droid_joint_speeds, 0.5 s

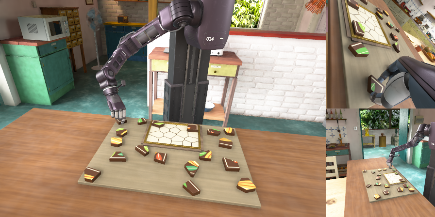R joints -53 34 45 97 91 -52 -63, 169 -468 27, 1 0 -100, 97 25 1, 11, tips 13 22 104, 13 56 105, 5 36 60, -9 34 53, -18 33 48. Torso joints 805. Base. Camera 926 -572 497, -81 33 -48, 35 93 4

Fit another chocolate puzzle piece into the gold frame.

[0.01, -0.05, 0.11, 0.09, -0.07, -0.12, 0.08, 1.00, 0.000, 0.000, 0.000, 0.000, 0.000, 0.000, 0.000, 0.000, -0.008, 0.000, -0.001, -0.006, -0.001, 0.000, -0.005, 0.000, 0.000, 0.000, 0.000]
